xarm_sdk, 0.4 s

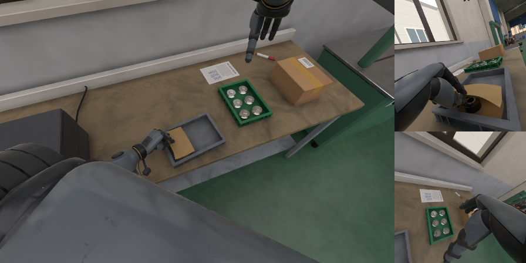R 583 65 1266, 0 0 -100, 100 0 0, 96, tips 17 -13 122, 29 106 123, 6 107 125, -18 107 121. L 378 275 882, 51 -36 -78, -84 -2 -54, 0, tips 15 -37 124, 24 -49 124, 6 -45 63, -14 -43 57. Camera 111 28 1544, 47 21 -86, 41 -91 0
right.set_servo_cartesian([583.1, 64.6, 1265.5, -180.0, 0.0, 90.1])
right.set_gripper_position(850)
right.move_thumb(16.8, -12.7, 121.9)
right.move_index(29.1, 106.0, 123.5)
right.move_middle(5.6, 107.0, 124.6)
right.move_ring(-18.0, 106.8, 121.1)
left.set_servo_cartesian([377.8, 274.5, 881.5, -145.4, -18.4, -100.7])
left.set_gripper_position(0)
left.move_thumb(14.6, -36.5, 124.4)
left.move_index(23.6, -48.8, 124.4)
left.move_middle(5.6, -45.2, 63.2)
left.move_ring(-13.6, -43.2, 56.6)

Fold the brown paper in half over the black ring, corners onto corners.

right.set_servo_cartesian([583.6, 64.5, 1265.3, -180.0, 0.0, 90.1])
right.move_index(29.1, 105.9, 123.5)
left.set_servo_cartesian([376.5, 275.8, 881.5, -145.5, -18.5, -100.8])
left.set_gripper_position(4)
left.move_thumb(18.1, -53.6, 119.0)
left.move_index(22.7, -34.3, 117.8)
left.move_ring(-13.5, -43.2, 56.6)
